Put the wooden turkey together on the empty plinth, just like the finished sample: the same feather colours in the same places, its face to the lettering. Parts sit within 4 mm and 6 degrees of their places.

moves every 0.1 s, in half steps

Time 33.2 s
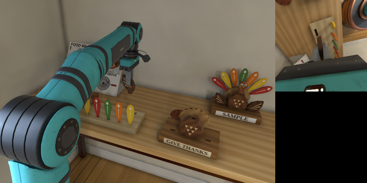C528 R497600451499600501463500407013

R649528421
R646538419499502498500
R644544419
R640552419499502498500
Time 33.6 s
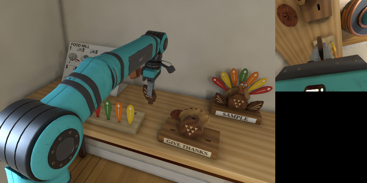C528 R521607438499600501462500408013

R634562420499502498500
R621574426
R605582434499502498500
R576582453
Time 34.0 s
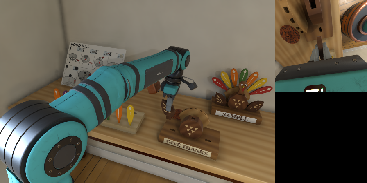C528 R540619426499600501460500408013

R546570470
R520546487
R507522495
hold
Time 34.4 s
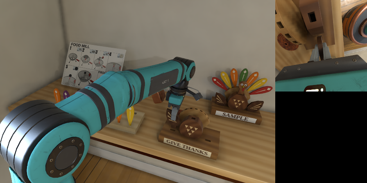C528 R545627424500600500460500408013

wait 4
R497498499
R496498500
hold
hold
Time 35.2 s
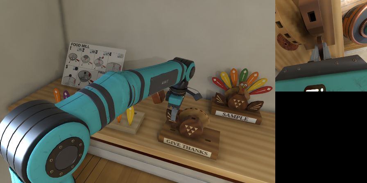C528 R544627424500600500460500408013

hold
hold
R499506498
R499514498
R499520498
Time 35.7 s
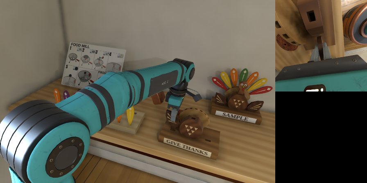C528 R544629424500600500460500408013

R497520499
R497522499
R497524499
R499524498
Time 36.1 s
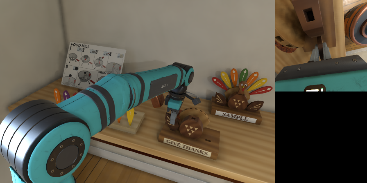C528 R544633424500600500460500408013

R499522498
hold
R499506498
hold
hold
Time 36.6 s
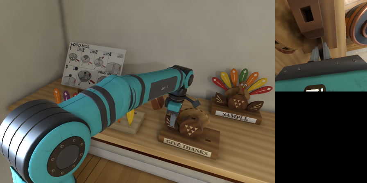C528 R544635424500600500460500408013

R499502498500500500523
hold
hold
hold
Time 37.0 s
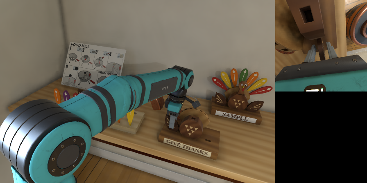C528 R544636424500600500460500408036

R497486499
R497468499
R496448500
R490436502
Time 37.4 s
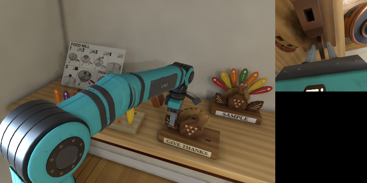C528 R544630424500600500460500408036

R471432513
R439432526
R406434540
R381438552500498500500
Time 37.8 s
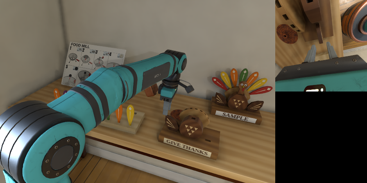C528 R534619429500600500460500408036

R366444558
R358452564500496500500
R354458566
R352460567501496502500
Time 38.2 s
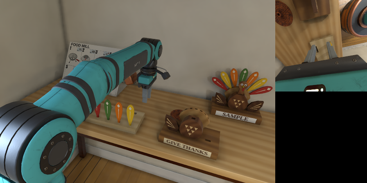C528 R511612439501600500462500408036

R354466567
R353468569501496502500
R354474572
R352478572501496502500
